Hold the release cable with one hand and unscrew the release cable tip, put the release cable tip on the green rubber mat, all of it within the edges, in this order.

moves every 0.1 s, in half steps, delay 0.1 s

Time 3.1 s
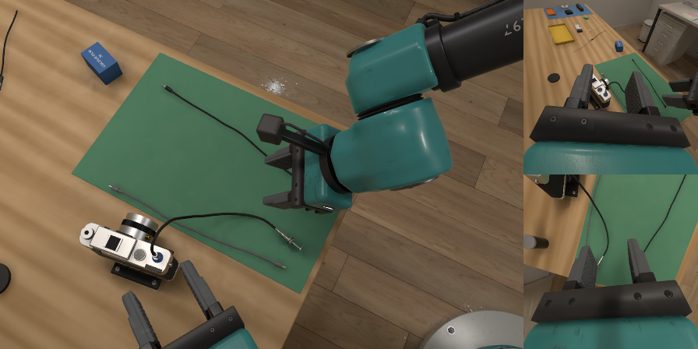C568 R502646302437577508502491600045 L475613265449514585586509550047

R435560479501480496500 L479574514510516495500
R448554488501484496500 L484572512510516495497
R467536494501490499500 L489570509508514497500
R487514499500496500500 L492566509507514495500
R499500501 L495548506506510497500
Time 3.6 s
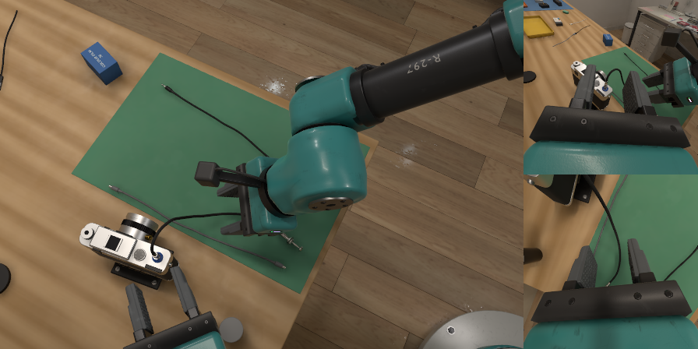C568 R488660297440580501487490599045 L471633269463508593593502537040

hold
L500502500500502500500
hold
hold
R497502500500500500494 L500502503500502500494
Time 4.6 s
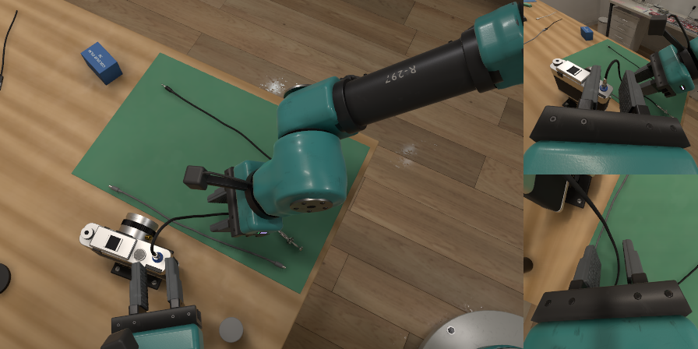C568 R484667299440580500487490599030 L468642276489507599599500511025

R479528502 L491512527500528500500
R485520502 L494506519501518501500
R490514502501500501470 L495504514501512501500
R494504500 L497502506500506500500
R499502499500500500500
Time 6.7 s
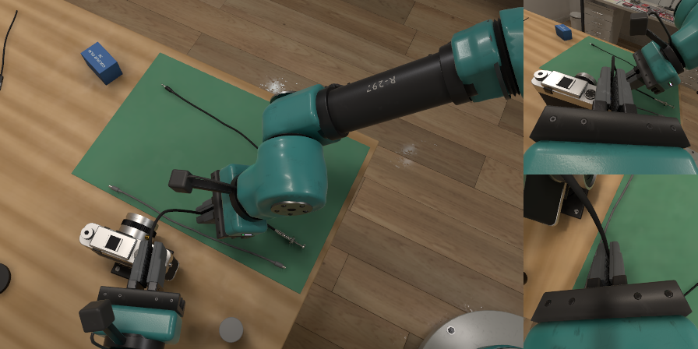C568 R479669299440580501487490599003 L467645282509507599600500491006

L500500500500498500500
L499500501500486500500
L497500500500474500500
L497500500500464500500
L496502502500458500500
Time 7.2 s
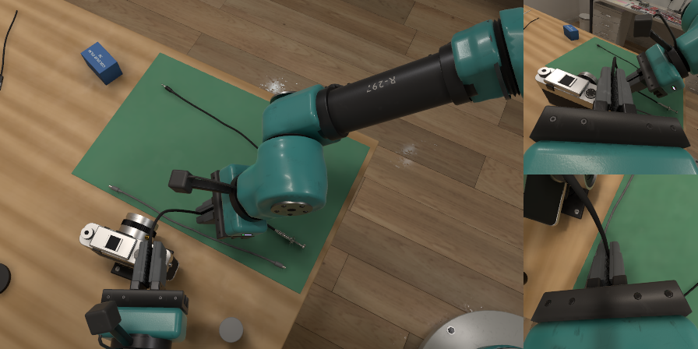C568 R479669299440580501487490599003 L466645282499507600600500501005

L496502502500454500500
L496502502500450500500
L497502500500452500500
L499502501500456500500
L499502501500460497500
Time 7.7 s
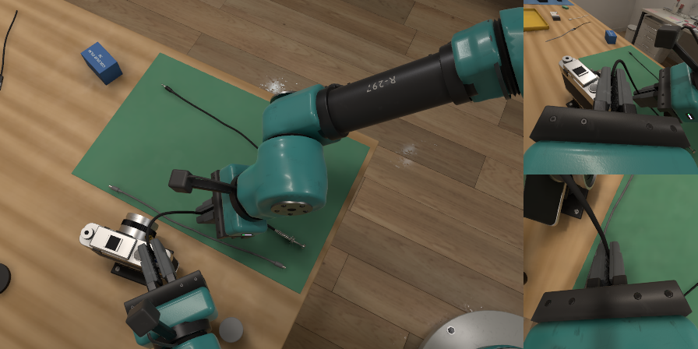C568 R479669299440580501487490599003 L465645282455506589589501545006

L500502503500462497500
L500502503501462499500
L500502503501460499500
L502502504500472500500
L502502504500488500500
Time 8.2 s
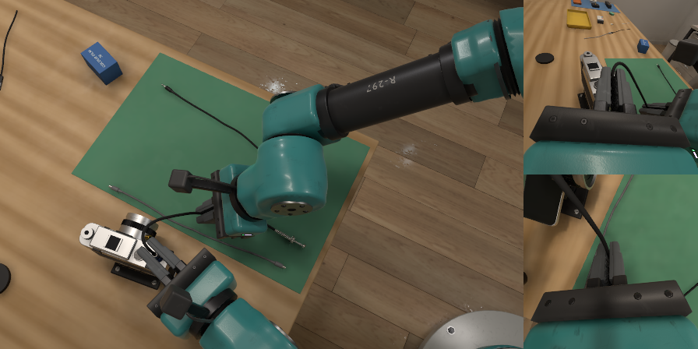C568 R479669299440580501487490599003 L464645281424507565565500576006

hold
hold
L503502506501500499510
hold
L503502503501502501500
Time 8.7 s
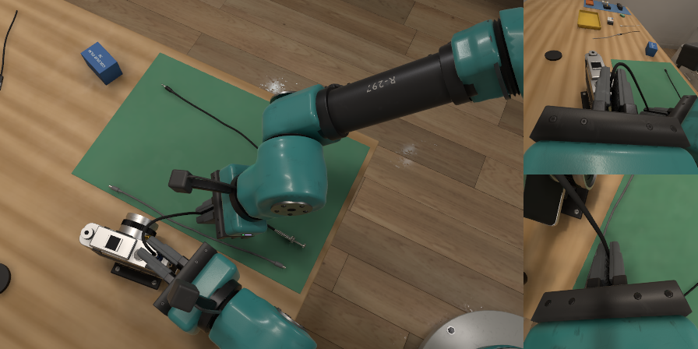C568 R479669299440580501487490599003 L464645281420508560560500580012

hold
R500500500 L499498501500504500500
L499496501500518500500
L499496499501534501500
L500498497500540500500
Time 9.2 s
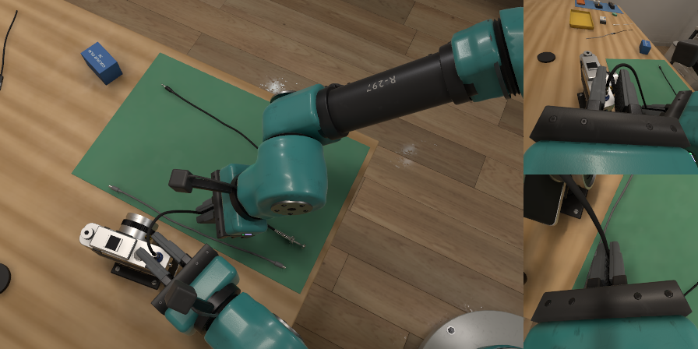C568 R479669299440580501487490599003 L465644282427507568568500573016

L500500500500540500500
L501500501500540500500
L501500501499544499500
L503500503499548499500
L504502501500550500500
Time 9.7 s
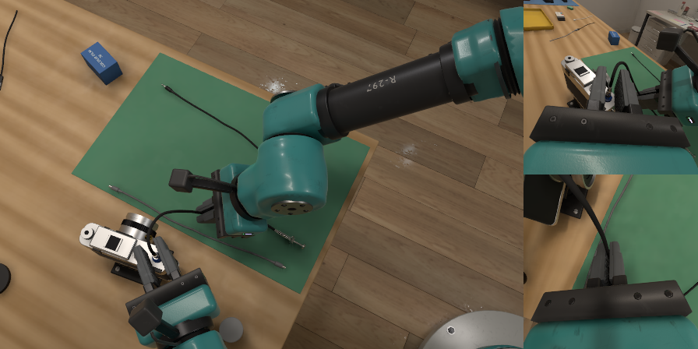C568 R479669299440580501487490599003 L465644282460506591591500540016

L504502501500554500500
L504502501500554500500
L504502501500548500500
L506502500499536499484
L503500500500518500500
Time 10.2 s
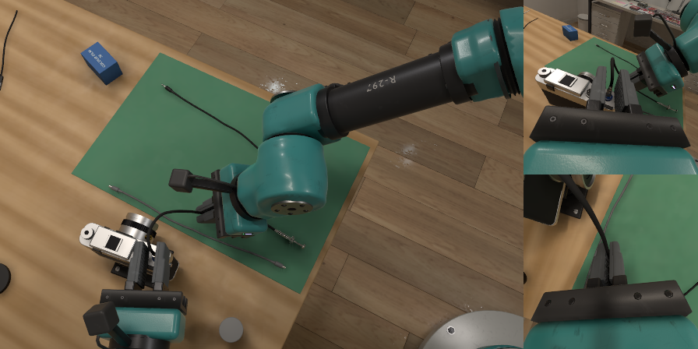C568 R479669299440580501487490599003 L466645282506507600600500494016

hold
hold
L499500501500496500500
L499500501500484500500
L497498500500472500500
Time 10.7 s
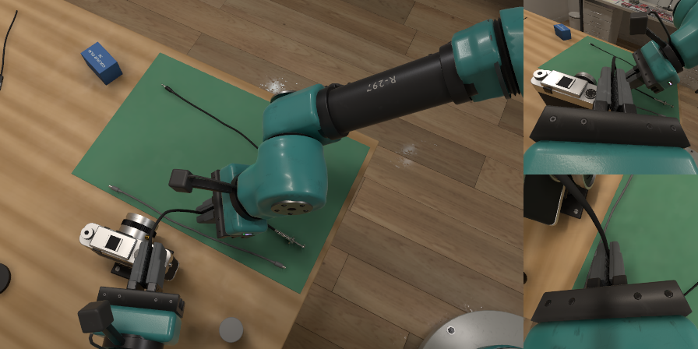C568 R479669299440580501487490599003 L467645282509507599600500491005

L496498502500462500500
R499500499 L494498500500456500500
L494498500500452500500
R500500500 L494498500500450500500
L494498500500452500500
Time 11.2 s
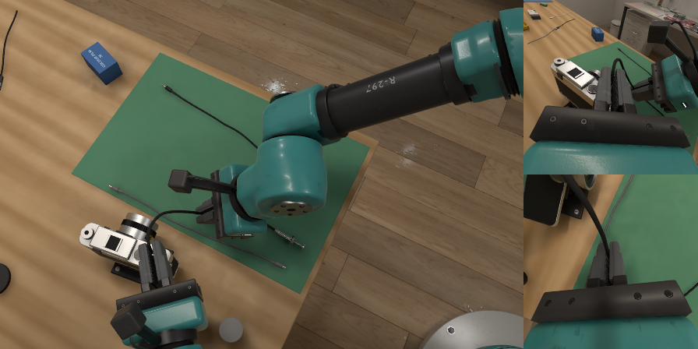C568 R479669299440580501487490599003 L466645282469507595595500531005

L496498499500454500500
L497498500500456500500
L497498500500460500500
L497498500500462500500
L497496500501460499510
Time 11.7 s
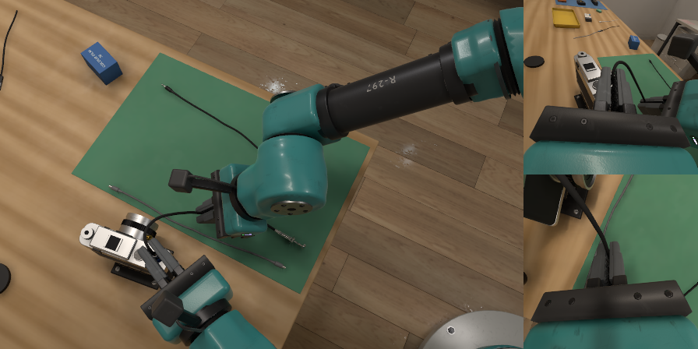C568 R479669299440580501487490599003 L465645281432507573574500568005

L497498500501470499500
hold
hold
hold
L500500500501510501500
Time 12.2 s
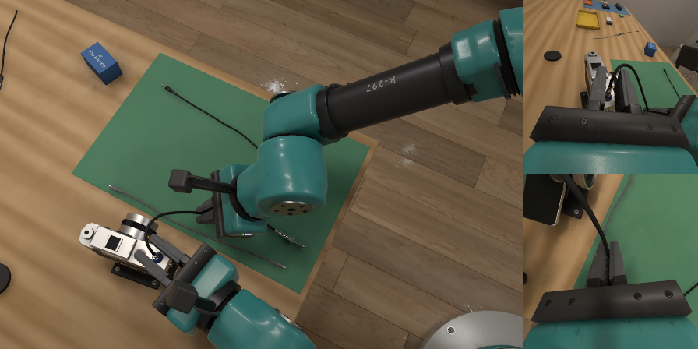C568 R479669299440580501487490599003 L464644281421507561561500579015

L501500501501528501500
L503500503500538500500
L503500503499540501500
L501500501499542501500
L501500501499544499500
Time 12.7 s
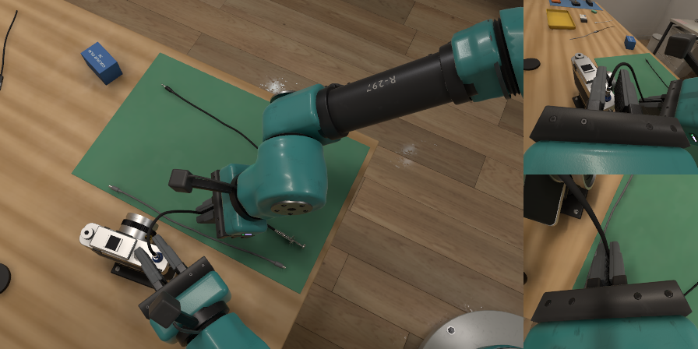C568 R479669299440580501487490599003 L465644282438506579579500562015

L503500503499546499500
L504502501500548500500
L504502501500552500500
L504502501499556499500
L504502501499552499500
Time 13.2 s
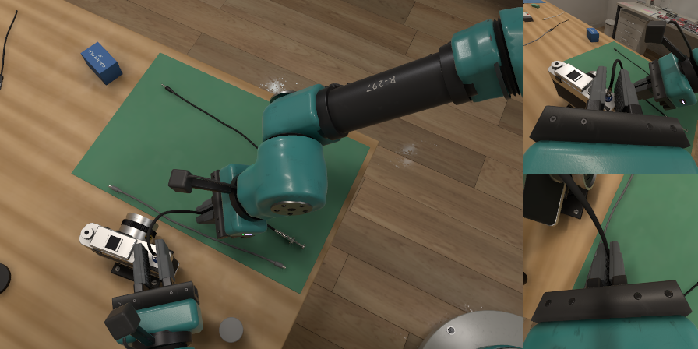C568 R479669299440580501487490599003 L466644282485506599599500515015

L506502500500542500485
L504502501500526500500
hold
hold
hold
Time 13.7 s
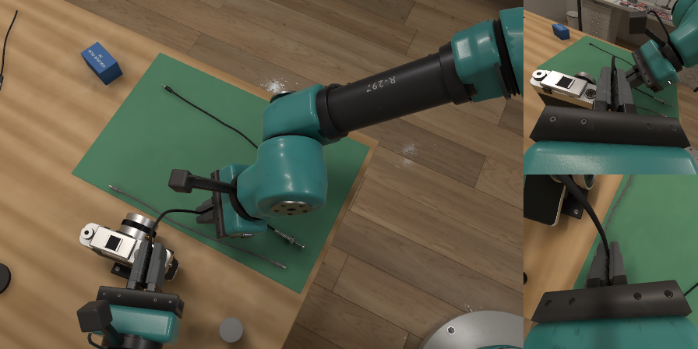C568 R479669299440580501487490599003 L467645282512507599599500488006

hold
L500498500
hold
L499498501501490501500
L496498502501476501500
L496498502500466500500
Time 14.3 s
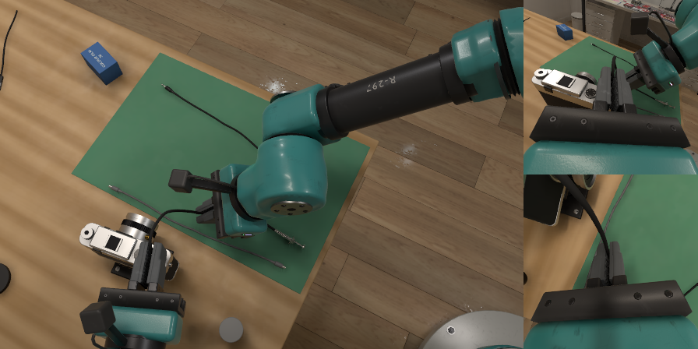C568 R479669299440580501487490599003 L467645282508507599600500492006

L494498500500458500500
L494498500500452500500
L494498500500450500500
L494498500500450500500
L494498500500452500500
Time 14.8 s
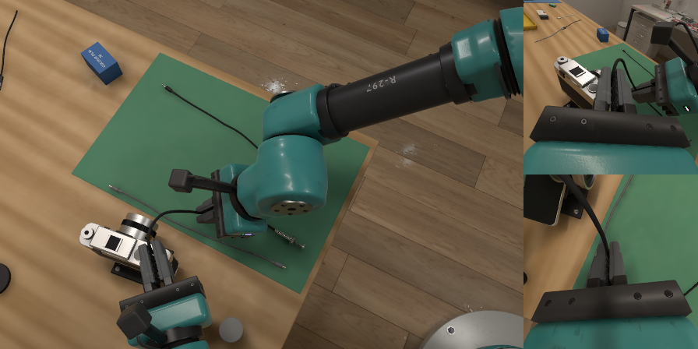C568 R479669299440580501487490599003 L465645281463506593593500537006

L496498499500456500500
L497496500500460500500
L497496500500462500500
L497496500500460500500
L496496499501466499510
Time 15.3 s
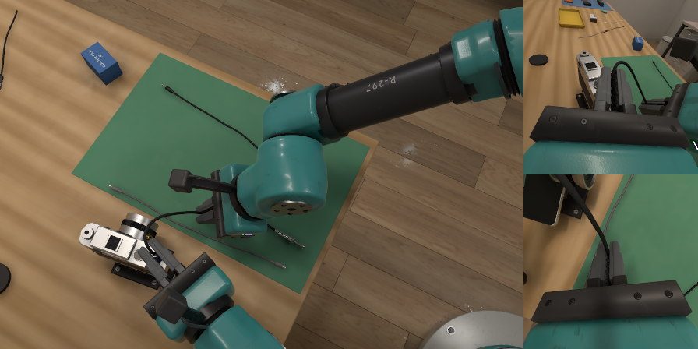C568 R479669299440580501487490599003 L465645281432507573573500569006

L497498500503482500500
hold
L500500500500500500500
L500498500500506500500
L502498504500520500500
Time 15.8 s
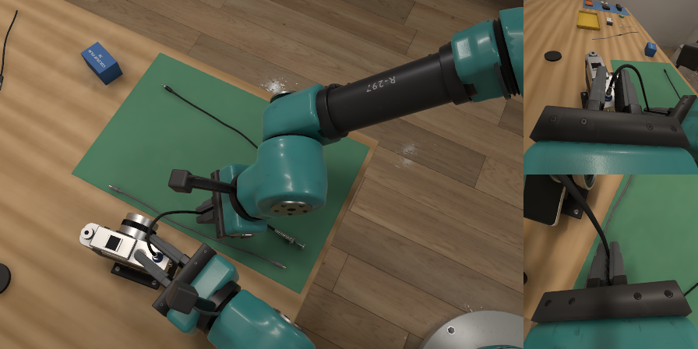C568 R479669299440580501487490599003 L464644281421507561561500579016

L503500503500534500500
L501500501500540500500
L501502501500542500500
L501502501500542500500
L503502500500542500500
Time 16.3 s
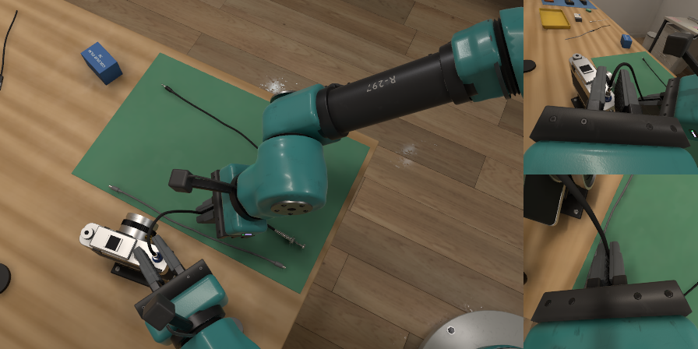C568 R479669299440580501487490599003 L465644282442506582582500558016

L504500501499546501500
L504500504499556501500
L504502504499560499500
L506504500499554499500
L504500498499544499500
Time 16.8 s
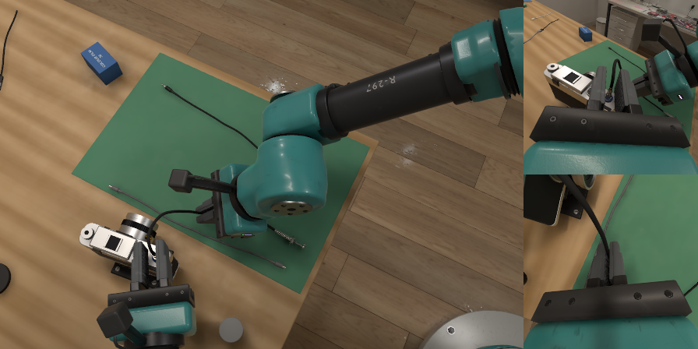C568 R479669299440580501487490599003 L466644282487506599599500513016

L503502500500532500484
L501502501500514500500
hold
L500498500
L499498501501494501500
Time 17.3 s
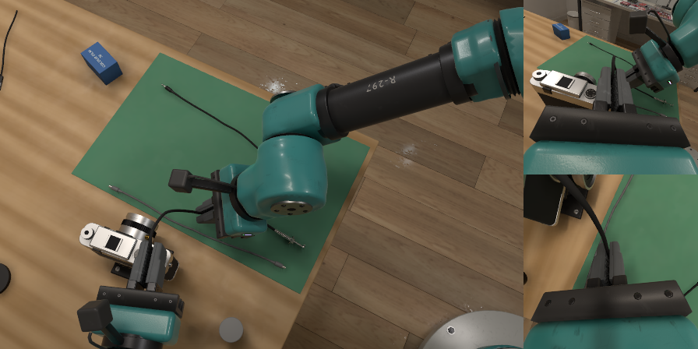C568 R479669299440580501487490599003 L467645282511507599599500489005

L497498500501482501500
L496498502500470500500
L494498500500462500500
L494496500500454500500
L494496500500450500500
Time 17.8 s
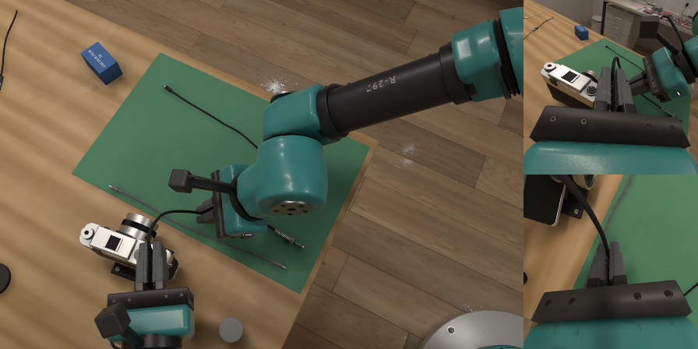C568 R479669299440580501487490599003 L466645282487507599599500513005

L494496500500448500500
L496496499500450500500
L496496499500454500500
L496496499500458500500
L497496500500460500500
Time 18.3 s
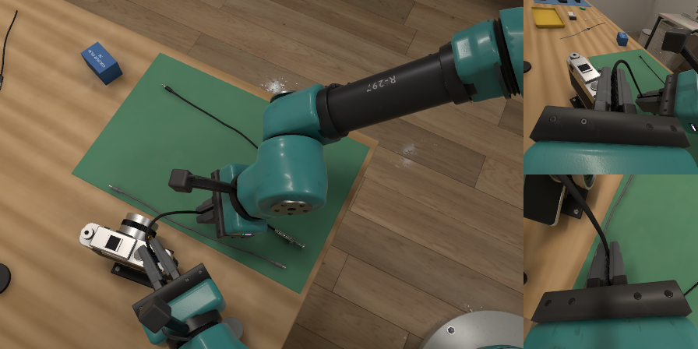C568 R479669299440580501487490599003 L465645281443507582582500557005

L497496500500460500500
L496496499500462500510
L497496500500474500500
hold
hold
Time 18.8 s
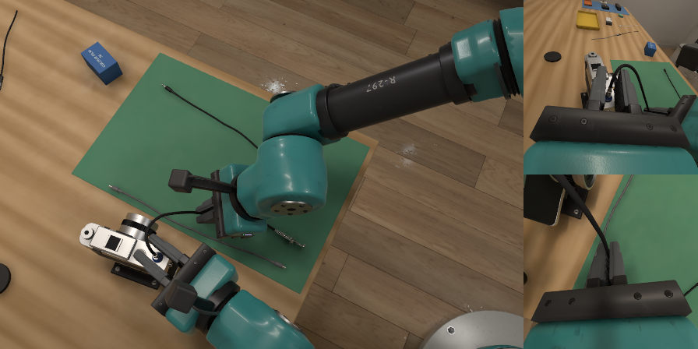C568 R479669299440580501487490599003 L464644281421507561561501579015

hold
L501500501503514500500
L501500501503530500500
L501500501500538500500
L503502503499542501500
